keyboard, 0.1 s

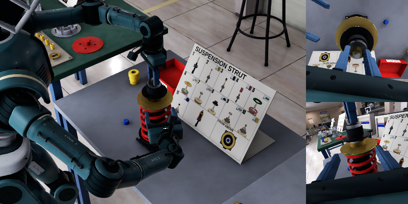R -21 1047 1242, -16 -1 99, 99 0 16, 80. L -40 980 1350, -1 100 1, -42 -1 91, 31. Base. Camera 2022, -3 63 78, 100 4 0

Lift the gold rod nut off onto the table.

L> e11
